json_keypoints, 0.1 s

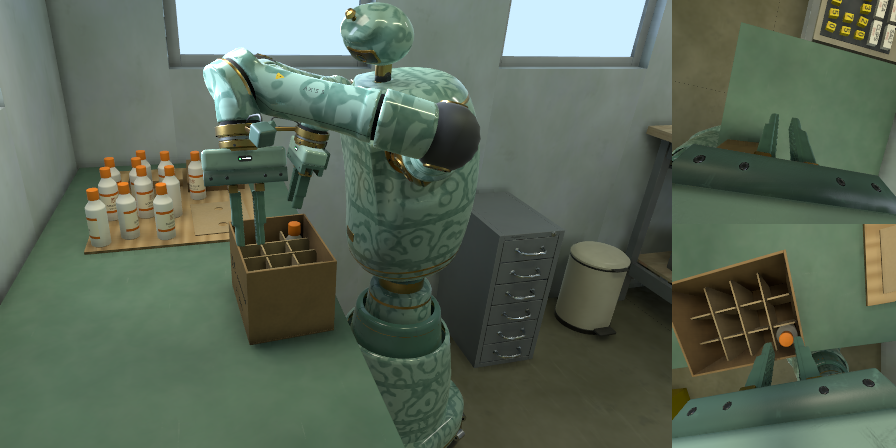R 331 158 205, 24 1 -97, 7 -100 0, 29. L 457 487 294, -1 35 -94, 100 0 -1, 16. Base. Camera 515 1125 617, -25 -87 -43, -97 26 4
{"right": {"points": [302.8, 156.5, 321.9, 329.6, 182.2, 205.3, 332.9, 133.8, 205.5]}, "left": {"points": [458.1, 445.1, 406.5, 474.8, 486.9, 293.9, 438.8, 487.0, 294.3]}, "base": [0.0, 0.0, 0.000]}

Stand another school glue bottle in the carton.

{"right": {"points": [302.6, 156.5, 321.7, 329.6, 182.3, 205.1, 332.8, 133.9, 205.3]}, "left": {"points": [458.1, 444.9, 406.6, 474.9, 486.8, 294.0, 438.8, 486.8, 294.4]}, "base": [0.0, 1.3, 0.007]}
